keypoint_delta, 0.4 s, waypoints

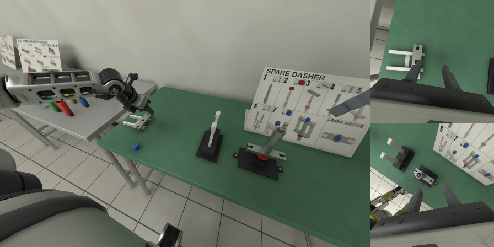R 361 161 228, -14 94 32, 91 0 40, 51. L -180 344 455, 20 87 45, 91 0 -41, 51. Base. Head 24 43. Camera 456, 0 68 73, 100 0 0

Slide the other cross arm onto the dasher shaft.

R500500500500500500500500500 L463525516489500514483499498 B500500500 E499500
